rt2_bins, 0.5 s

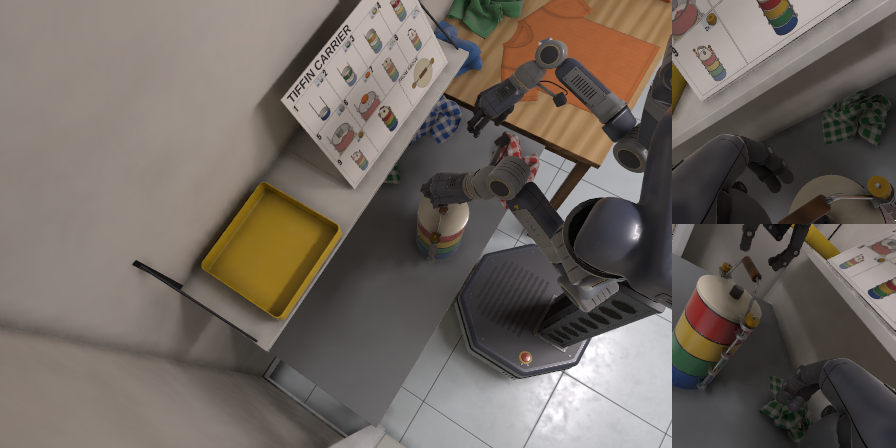R 395 -143 262, 11 18 -98, 48 85 21, 59, tips 15 10 124, 24 84 125, 7 84 125, -10 40 66, -21 40 60. L 375 115 333, 0 0 -100, -97 -25 0, 48, tips 15 -15 124, 24 -79 126, 6 -78 125, -10 -40 66, -21 -39 60. Base. Camera 207 579 1484, 29 -21 -93, -82 -55 -13

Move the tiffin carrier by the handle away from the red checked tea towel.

0 128 128 128 128 128 128 98 128 128 128 128 128 128 128 128 128 128 128 128 128 128 128 127 128 113 128 128 128 131 128 127 128 128 129 128 128 129 128 128 128 128 128 128 128 128 128 128
